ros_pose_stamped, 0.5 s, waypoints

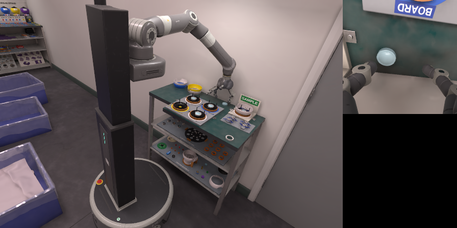R 743 -60 44, 17 4 -99, -28 96 -1, 86, tips 0 -55 176, 30 123 159, 0 53 178, -30 123 158. Base. Camera -406 -824 674, 55 65 -53, 79 -60 9
pose: {position: {x: 0.7426, y: -0.0602, z: 0.0438}, orientation: {x: -0.139, y: 0.986, z: 0.009, w: 0.086}}
gripper: {position: 0.0856}
thumb: {thumb_x: 0.0000, thumb_y: -0.0554, thumb_z: 0.1759}
index: {index_x: 0.0303, index_y: 0.1229, index_z: 0.1587}
middle: {middle_x: 0.0000, middle_y: 0.0534, middle_z: 0.1780}
ring: {ring_x: -0.0303, ring_y: 0.1231, ring_z: 0.1585}
base: {forward: 0.0000, left: 0.0000, turn_left: 0.000}

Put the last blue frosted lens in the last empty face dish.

pose: {position: {x: 0.7451, y: -0.0718, z: 0.0444}, orientation: {x: -0.123, y: 0.991, z: 0.008, w: 0.052}}
gripper: {position: 0.0497}
thumb: {thumb_x: 0.0000, thumb_y: -0.0366, thumb_z: 0.1600}
index: {index_x: 0.0303, index_y: 0.1253, index_z: 0.1563}
middle: {middle_x: 0.0000, middle_y: 0.0328, middle_z: 0.1605}
ring: {ring_x: -0.0303, ring_y: 0.1251, ring_z: 0.1566}
base: {forward: 0.0001, left: 0.0000, turn_left: 0.000}
